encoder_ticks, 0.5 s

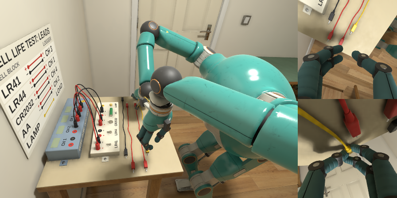R joints 143 41 -121 113 -79 98 -65, 432 -219 19, 1 -76 -65, 90 -27 33, 0, tips 0 -6 143, 12 13 147, -12 -2 142. L joints 144 86 -98 120 -64 78 -95, 446 198 125, 0 -14 -99, -90 -43 6, 17, tips 0 18 146, 12 -17 147, -12 -17 146. Torso joints 322. Base. Camera 553 550 526, -18 -82 -55, -98 16 8
3670,2518,671,3337,1148,3159,1307,0,0,-6,143,12,13,147,-12,-2,142,3682,3029,936,3409,1316,2937,973,17,0,18,146,12,-17,147,-12,-17,146,322,0,0,2048

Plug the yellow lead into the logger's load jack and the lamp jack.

3715,2649,728,3397,1161,3103,1288,0,0,2,140,12,-4,140,-12,-3,142,3702,2873,915,3399,1251,3014,1108,17,0,18,146,12,-17,147,-12,-17,147,323,0,0,2048
